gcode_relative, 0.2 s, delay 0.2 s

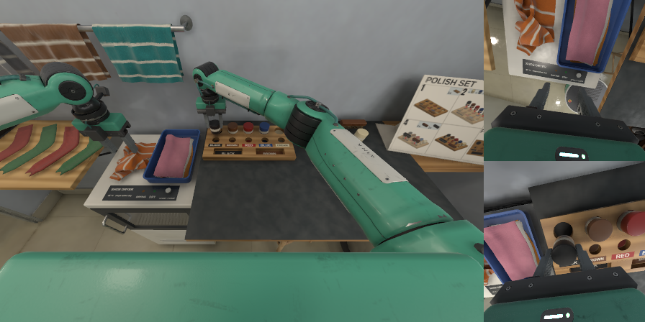R 691 123 929, -1 0 -100, 1 -100 0, 45. L 478 383 1009, 0 0 -100, 0 -100 0, 58. Base. Head 0 52. Camera 131 4 1392, 61 0 -79, 0 -100 0

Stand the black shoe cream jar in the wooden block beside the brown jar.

T1 G91 G1 X5.9 Y1.4 Z-1.3 A-0.2 B-0.2 C0.0 S39.7
